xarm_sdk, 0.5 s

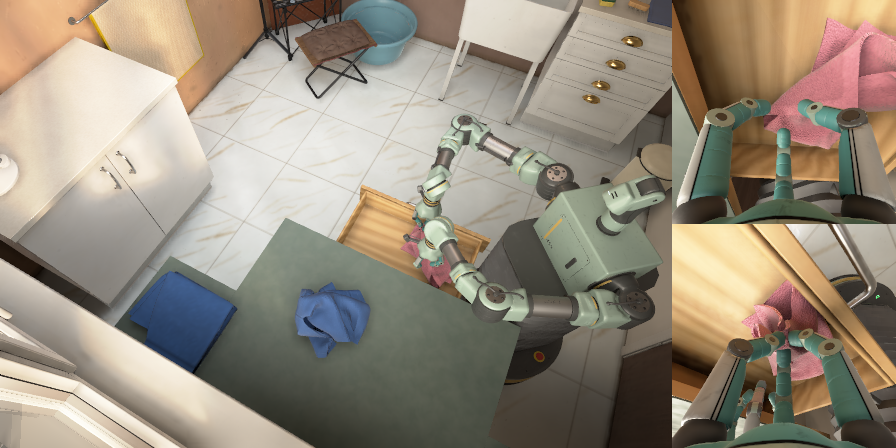R 411 -296 785, 4 9 -99, -89 45 1, 5, tips 0 -6 146, 9 8 147, -12 7 144. L 449 -153 782, 0 0 -100, -8 -100 0, 37, tips 0 27 147, 22 -13 147, -23 -14 147. Base. Camera 906 403 2183, -10 -48 -87, -98 21 0
right.set_servo_cartesian([410.7, -296.0, 785.4, 179.3, 5.8, -116.9])
right.set_gripper_position(31)
right.move_thumb(0.0, -5.9, 146.1)
right.move_index(8.7, 7.7, 147.0)
right.move_middle(-12.3, 6.8, 143.8)
left.set_servo_cartesian([448.9, -152.6, 782.1, -179.9, -0.1, -4.7])
left.set_gripper_position(220)
left.move_thumb(0.0, 26.7, 146.6)
left.move_index(22.5, -13.0, 146.7)
left.move_middle(-22.9, -13.6, 146.6)
base.move(0.0, 0.0, 0.0)

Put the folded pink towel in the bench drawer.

right.set_servo_cartesian([410.7, -296.0, 785.4, 179.5, 5.9, -116.9])
right.set_gripper_position(190)
right.move_thumb(0.0, 22.3, 125.2)
right.move_index(-27.0, -15.4, 114.1)
right.move_middle(16.2, -8.9, 121.6)
left.set_servo_cartesian([458.3, -159.1, 749.2, -179.9, 0.0, -5.0])
left.set_gripper_position(209)
left.move_thumb(0.0, 26.1, 146.1)
left.move_index(22.4, -12.7, 146.2)
left.move_middle(-22.3, -13.1, 146.6)
base.move(-0.1, 0.0, 0.0)
